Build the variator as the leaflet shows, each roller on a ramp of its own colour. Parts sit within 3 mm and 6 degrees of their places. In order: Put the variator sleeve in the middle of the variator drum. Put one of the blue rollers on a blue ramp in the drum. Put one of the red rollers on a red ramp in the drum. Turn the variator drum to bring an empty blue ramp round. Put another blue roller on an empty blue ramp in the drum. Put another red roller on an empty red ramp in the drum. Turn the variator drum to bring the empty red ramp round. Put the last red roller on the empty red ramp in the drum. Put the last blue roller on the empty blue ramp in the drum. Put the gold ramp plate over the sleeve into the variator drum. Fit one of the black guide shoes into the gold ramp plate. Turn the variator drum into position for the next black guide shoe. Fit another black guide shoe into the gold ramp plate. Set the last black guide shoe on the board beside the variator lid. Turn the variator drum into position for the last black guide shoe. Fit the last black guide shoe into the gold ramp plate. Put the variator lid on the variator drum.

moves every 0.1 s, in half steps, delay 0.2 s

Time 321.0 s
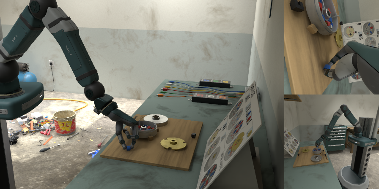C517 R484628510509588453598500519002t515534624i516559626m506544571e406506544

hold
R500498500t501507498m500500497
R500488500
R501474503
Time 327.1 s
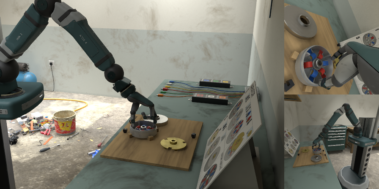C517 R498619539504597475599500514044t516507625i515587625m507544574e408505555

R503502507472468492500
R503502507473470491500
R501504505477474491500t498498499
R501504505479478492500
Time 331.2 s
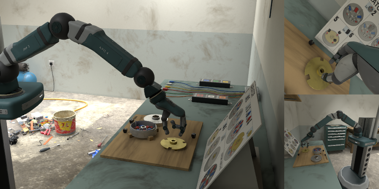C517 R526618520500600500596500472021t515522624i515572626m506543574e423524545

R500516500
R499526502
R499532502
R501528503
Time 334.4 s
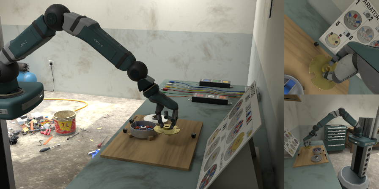C517 R516613528501600500597499475011t515527624i515563626m506544563e413511551

R428500564502492501500
R445506551502494501500
R471516529
R491518511
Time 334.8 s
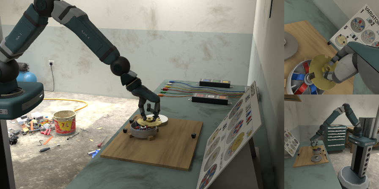C517 R500612542501600501598499481012t515527624i515563626m506545563e405502556

hold
hold
hold
R498506499
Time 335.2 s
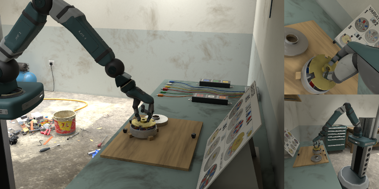C517 R498615544500600501598500481012t515527624i515563626m506545563e405502556

R497512501499502497500
R497516501
R497516501501500498500
R500514500
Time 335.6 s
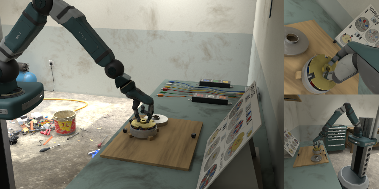C517 R498617544501600502598499481012t515527624i515563626m506545563e406503556

R500512500500500500500t502511498i502490497
Rt501504499i501496499
Rt500499500i500501500
Rt499497500i499503500
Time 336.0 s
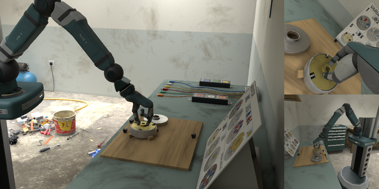C517 R498620544502600502598499481012t515527624i515563626m506545563e407504556

Rt500495500i500505500
Rt500493500i500509499m500499505
Rt500496500i500507499m500499504
Rt500499500i500504500m500500506
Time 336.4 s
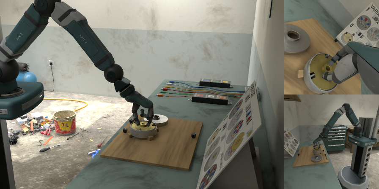C517 R498620544502600502598499481018t515523624i515567626m506545563e407504556

Rt500502500m500500506
Ri500499500m500500506
Rt500501500m500500505
Rm500500502
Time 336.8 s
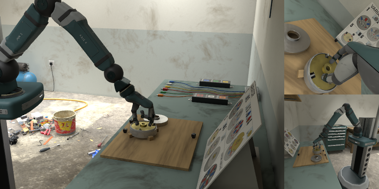C517 R498620544502600502598499481022t515521624i515573626m506544570e407504556

Rm500500502
R500498500
R500486500
R497474501t500505500i500496500
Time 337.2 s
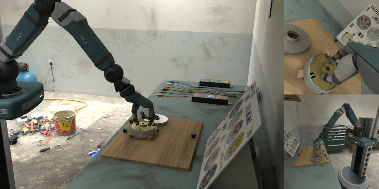C517 R498619544502600502598499481021t515522624i515572625m506543574e407504556

R483468501500500496500
R463470503498500492500i500496500
R439492505498500487500t500504500i500495500
R423516507497502486500t500501500i500499500
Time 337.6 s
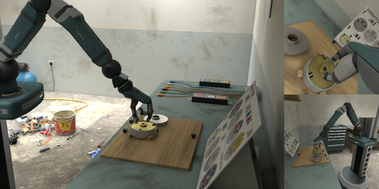C517 R494614545505600501598495481015t515526624i515568625m506543574e401500557

R436522505497502489500t500505499i500495499m500500499
R460516504498500492500t500502500i500498500m499500500
R482508503t500506499i501493499m500500498
R495504501t499500500i500499500m500500501
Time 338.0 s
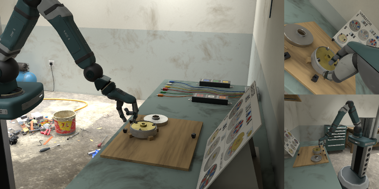C517 R481617546514599499597486480009t516530624i515564625m506543574e396496557

Rt500506499i500494499m500500499
R500500500t500497501i499502501m500500501
R500498500502502501500i499503501
R502496508507506500500t500495501
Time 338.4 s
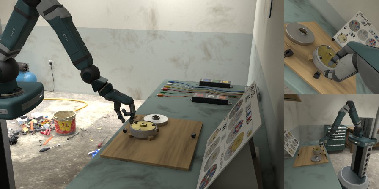C517 R481617546514599499597486480004t515533624i516560625m506543573e396496557

R504496521514510499500
R507496542527520498500
R511498558538528495500
R513502567544532497500
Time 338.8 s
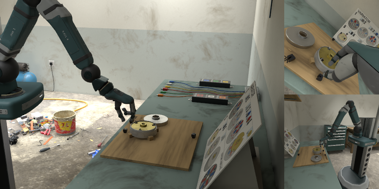C517 R481616551515598509595488470010t515529625i515564626m506543574e396496559

R513508567543532498500
R510516548531522500500
R507518527517512499500
R502510513
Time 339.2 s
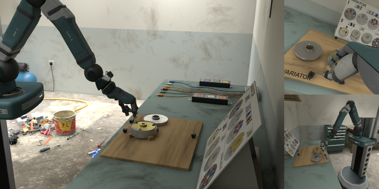C517 R484618565521592533586499449010t515529625i515564626m506543574e399498562

R500504504
R499500502500500500500
R500500500
R499500502
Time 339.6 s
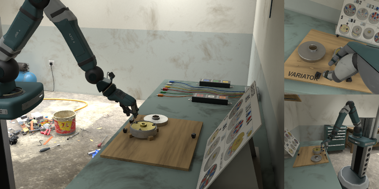C517 R484619566522591535585500447010t515529625i515564626m506543574e400498563

R499504509500498500500
R499510521500496500500
R499522528500494500500
R498532529500494500500
R497532520500496500500
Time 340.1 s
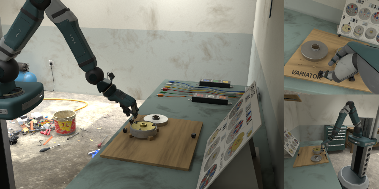C517 R484622570521591536586500449010t515529625i515564626m506543574e402500564

R499524506
R500514500
hold
hold
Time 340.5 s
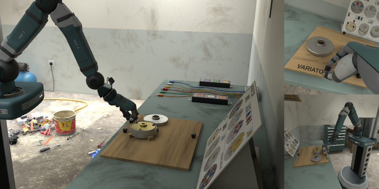C517 R484627572521591536587500451010t515529625i515564626m506543574e406503565

Rt500506500i501494500
hold
Rt500506500i501494500
Rt500505500i501494500
Rt500503499i500496499
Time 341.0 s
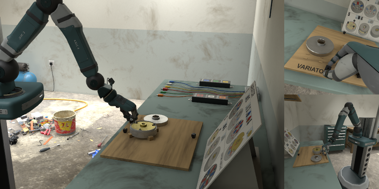C517 R484627572520591536587500451004t515533625i516560626m506543574e406503565

Rt500507498i501492497m500500497
hold
Rt500509497i501491497m500500497
Rt501509498i501492498m500500497
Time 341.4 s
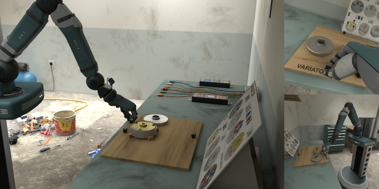C517 R484627572520591536587500451002t515534625i516558626m506544573e406503565

Rm500500497
hold
R500498500m500500497
R500486496
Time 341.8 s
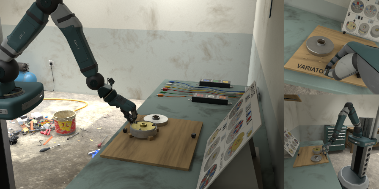C517 R484627572520591536587500451002t515534625i516558626m506544569e406503565

R504472486500504500500
R512458458503512499500m500500497
R518448432504518500500
R522446418504522500500
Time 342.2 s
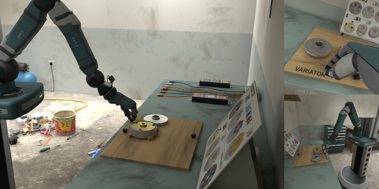C517 R485622568522591536585500447002t515534625i516558626m506544567e402500563

R520454418504522500500
R514478443503514499500
R507502469500508500500
R504510486
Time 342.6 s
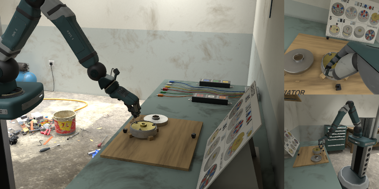C517 R489613553527589536577502436002t515534625i516558626m506544565e398497559

hold
hold
R498500499
R498502499
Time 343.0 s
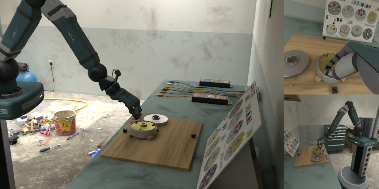C517 R490614552527589535576502435002t515534625i516558626m507544565e399498558

R498508499501502498500
R497512498502504497500
R498514499
R500514500
R500516500
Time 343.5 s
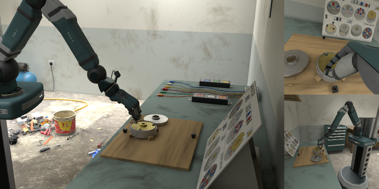C517 R489616551529589536575502434002t515534625i516558626m507544565e400499557

R500514500t501506498i501494498
R500508500t500502499i500498499
Rt499499500i500501500
Rt499497500i499503500
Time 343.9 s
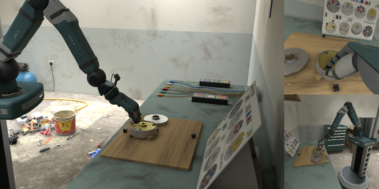C517 R490619551529589536575502434002t516534625i516558626m507544565e402500557

Rt499495500i499505500
Rt499493499i499508499m500500504
Rt500496500i500505500m500500505
Rt500499500m500500504
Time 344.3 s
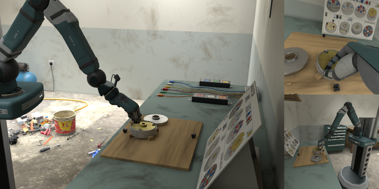C517 R490619551529589536575502434008t515530625i515562626m507544565e402500557

Rm500500502
Rm500500502
hold
Rm500500502
Rm500500502
R500498500m500500502
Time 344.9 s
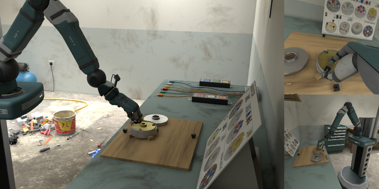C517 R490619551529589536575502434012t515528625i515566626m507543571e402500557

R500486500m500500502
R500472500t500496500i500504500m500500502
R505456499t500484500i500516500
R511452497499498502500t500481500i500519500
R518474497495494504500
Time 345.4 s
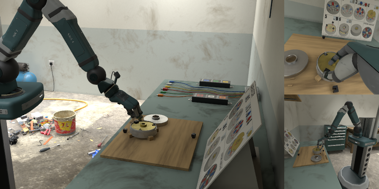C517 R490613551529589536575502434018t515524625i515570626m507543574e398498558

R523500497493492503500i500507499
R523512497495494501500
R515508498496496502500
R511508497496496502500
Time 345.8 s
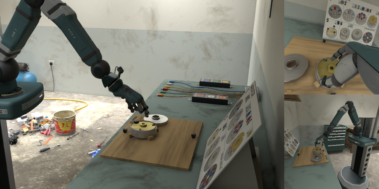C517 R494611550526591534578501437040t515509625i515585625m507543574e399498558

R516510496496496502500
R524518496493494503500
R528524496493492503500
R521528496495494501500
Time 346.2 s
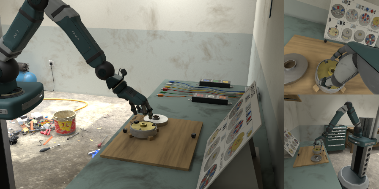C517 R498614550523592531580501440041t515509625i515585625m507543574e403501557

R511528497
R504518498
R500508500500500500500
hold
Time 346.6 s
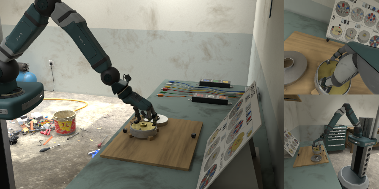C517 R501619549521593530582500443041t515509625i515585625m507543574e408505556

hold
R499498502495492504500
R498498503488484509500t501499499
R499498506479472511500
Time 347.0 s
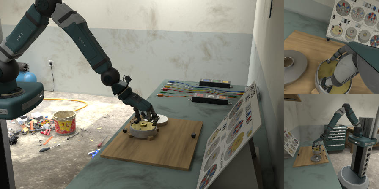C517 R501619549519594529583500444041t515509625i515585625m507543574e408505556

R498498508473462514500t500499500
R495498509468456513500
R494498510468454511500t498499500
R491498511467454508500t497499500
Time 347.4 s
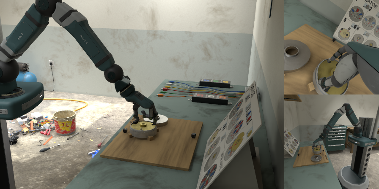C517 R500619550505599513595500468041t517509624i515585625m507543574e408504557

R489500510466452505500
R489500507467452501500t496498500
R489500507466454498500
R489500507467454496500
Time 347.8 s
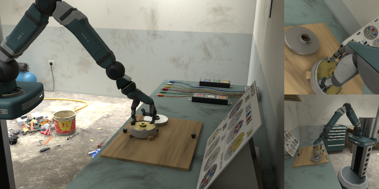C517 R497619551501599489600500503041t516508625i515585625m507543574e407504559

R487502506466456494500
R486502503466458491500
R486502503467462489500
R489502503472470488500
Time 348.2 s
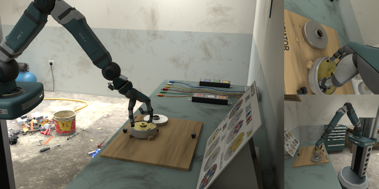C517 R495619551513593466594500535042t515508625i515585625m507543574e405502560

R492502502477476488500
R493502500480480487500t498500499
R493502500480482487500
R494502499481482486500
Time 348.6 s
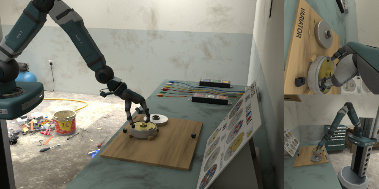C517 R493619551529583453585500553041t516508624i515585625m507543574e404501561

R496504500479484485500t497499500
R496504500482486487500
R497504501486490489500
R497502501493494493500t497499500
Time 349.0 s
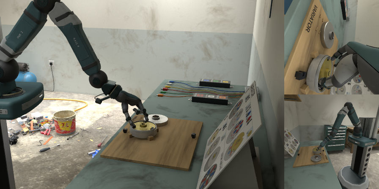C517 R493619550543572446578500562041t516509624i515585625m507543574e405502562

hold
Rt498499500
hold
Rt499499500
R502496501
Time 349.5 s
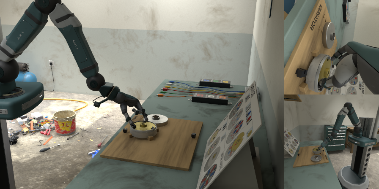C517 R492619550546569445577500564041t514508624i515585625m507543574e406503562

R502484501
R508472498504502500500t500507500i500492500
R532472489521518504500t501512500i499487500
R562480479540532508500i500488500
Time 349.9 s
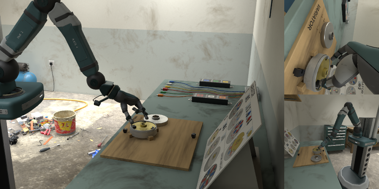C517 R493616550546570445577499563041t514508624i515584625m507543574e404501562

R578492473549540509500t501510500i500488500
R581496472550544507500t500509500i500495500
R582498470551546505500t501508500i500495500
R582498470551548505500t500501500i500499500
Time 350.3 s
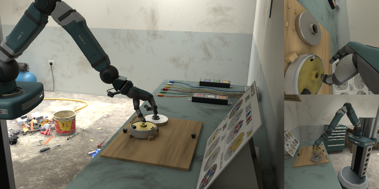C517 R506614546530586458590489541022t515520624i515570625m507543574e406503560

R580500469548548506500t501501499i501494499
R577500470546548505500t500503500i500497500
R577502470547550503500t500503500
R578504468547552503500t500506499i500495499m500500498
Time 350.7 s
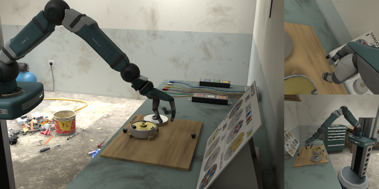C517 R524614540514598488599486497014t515525624i516565625m507543574e418515555

R575508469543550503500t500500501i500499500m499500500
R567512471538546502500t500503499i500495499
R548518480525532501500t500497501i500502501m500500502
R525522490514518499500t500503499i500498499m500500501
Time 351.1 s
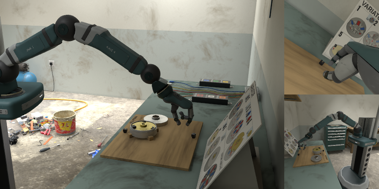C517 R540616535511598517590497458010t515528624i516563625m506543573e428530551

R510512495505508499500t500500501i500503501
R502502497
hold
hold
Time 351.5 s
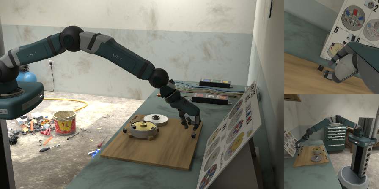C517 R544619534512597522587501450010t515529624i516564625m506543574e430536550

R506506506
R511514509
R515526514500498500500
R517532515
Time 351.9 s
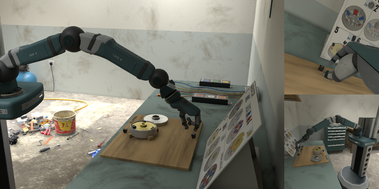C517 R544620534512597522587500450010t515529625i516565626m506543574e431536550

R511530509
R505522503
R500510500
hold
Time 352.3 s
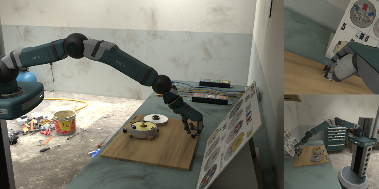C517 R547627537512597522587500451010t515529625i516565626m506543574e433543550

hold
Rt500506500i500494500
hold
R500500500500500500500t500506500i500493500
Rt500506500i501493500
